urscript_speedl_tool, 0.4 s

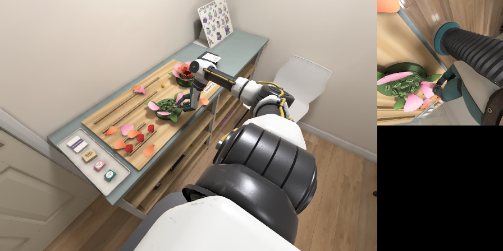R -48 580 554, -87 49 1, 39 71 -59, 0, tips 19 31 124, 18 43 123, 6 45 63, -10 43 56, -22 42 51. Base. Head -53 53. Camera 691, 0 80 60, 100 0 0

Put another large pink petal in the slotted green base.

speedl(in_tool([0.014, 0.017, 0.012, 0.00, 0.00, 0.00]), a=5)
rq_move(255)
set_thumb([-0.005, -0.019, 0.005])
set_index([-0.003, 0.016, 0.008])
set_middle([0.000, 0.000, 0.000])
set_ring([0.000, 0.000, 0.000])
set_little([0.002, 0.000, 0.003])
set_base([0.000, 0.000, 0.000])
set_head([0.00, 0.00])
